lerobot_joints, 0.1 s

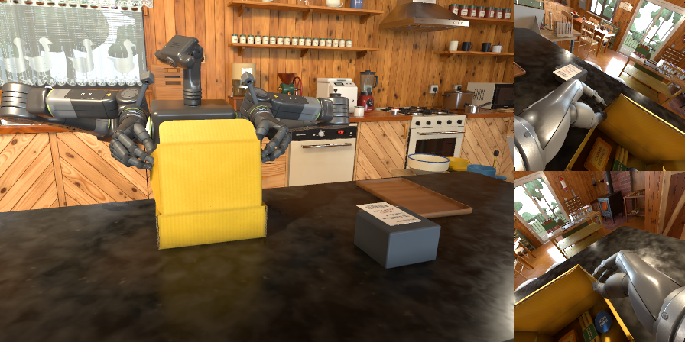R joints 129 51 -103 122 48 -72 149, 580 -158 178, 62 54 -56, 66 -75 1, 0, tips 16 40 125, 24 57 126, 6 54 125, -10 43 56, -22 42 51. L joints 114 40 -86 117 45 -82 145, 586 83 178, 59 -58 -57, -70 -71 0, 0, tips 16 -39 125, 23 -55 126, 5 -52 125, -10 -43 56, -22 -42 51. Torso joints 178. Base. Camera 1322 -163 353, -92 29 -27, 30 95 1
{"right_j1.pos": 129.1, "right_j2.pos": 50.7, "right_j3.pos": -102.9, "right_j4.pos": 121.6, "right_j5.pos": 48.5, "right_j6.pos": -71.8, "right_j7.pos": 148.8, "right_grip.pos": 0, "right_thumb_x.pos": 16.1, "right_thumb_y.pos": 40.3, "right_thumb_z.pos": 124.5, "right_index_x.pos": 24.5, "right_index_y.pos": 56.8, "right_index_z.pos": 125.9, "right_middle_x.pos": 5.6, "right_middle_y.pos": 54.3, "right_middle_z.pos": 125.2, "right_ring_x.pos": -9.8, "right_ring_y.pos": 42.9, "right_ring_z.pos": 55.6, "right_little_x.pos": -21.8, "right_little_y.pos": 41.5, "right_little_z.pos": 51.2, "left_j1.pos": 114.2, "left_j2.pos": 39.8, "left_j3.pos": -85.6, "left_j4.pos": 117.3, "left_j5.pos": 44.6, "left_j6.pos": -81.5, "left_j7.pos": 145.2, "left_grip.pos": 0, "left_thumb_x.pos": 15.9, "left_thumb_y.pos": -38.7, "left_thumb_z.pos": 124.7, "left_index_x.pos": 23.5, "left_index_y.pos": -54.9, "left_index_z.pos": 125.9, "left_middle_x.pos": 5.3, "left_middle_y.pos": -52.4, "left_middle_z.pos": 124.5, "left_ring_x.pos": -10.1, "left_ring_y.pos": -43.0, "left_ring_z.pos": 55.8, "left_little_x.pos": -22.0, "left_little_y.pos": -42.0, "left_little_z.pos": 50.8, "t1.pos": 177.6, "forward.pos": 0.0, "left.pos": 0.0, "turn_left.pos": 0.0}

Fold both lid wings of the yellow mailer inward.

{"right_j1.pos": 128.8, "right_j2.pos": 50.1, "right_j3.pos": -102.9, "right_j4.pos": 121.5, "right_j5.pos": 49.1, "right_j6.pos": -71.2, "right_j7.pos": 148.5, "right_grip.pos": 0, "right_thumb_x.pos": 15.2, "right_thumb_y.pos": 55.6, "right_thumb_z.pos": 118.6, "right_index_x.pos": 22.8, "right_index_y.pos": 48.0, "right_index_z.pos": 122.8, "right_middle_x.pos": 5.2, "right_middle_y.pos": 44.9, "right_middle_z.pos": 120.1, "right_ring_x.pos": -9.9, "right_ring_y.pos": 43.1, "right_ring_z.pos": 55.2, "right_little_x.pos": -21.1, "right_little_y.pos": 40.6, "right_little_z.pos": 52.0, "left_j1.pos": 114.0, "left_j2.pos": 39.2, "left_j3.pos": -85.7, "left_j4.pos": 117.2, "left_j5.pos": 45.0, "left_j6.pos": -81.1, "left_j7.pos": 144.9, "left_grip.pos": 0, "left_thumb_x.pos": 17.1, "left_thumb_y.pos": -55.3, "left_thumb_z.pos": 118.3, "left_index_x.pos": 21.6, "left_index_y.pos": -45.2, "left_index_z.pos": 122.4, "left_middle_x.pos": 5.5, "left_middle_y.pos": -47.4, "left_middle_z.pos": 122.6, "left_ring_x.pos": -10.2, "left_ring_y.pos": -43.3, "left_ring_z.pos": 55.7, "left_little_x.pos": -21.5, "left_little_y.pos": -41.6, "left_little_z.pos": 51.1, "t1.pos": 177.2, "forward.pos": 0.2, "left.pos": -0.1, "turn_left.pos": 0.0}
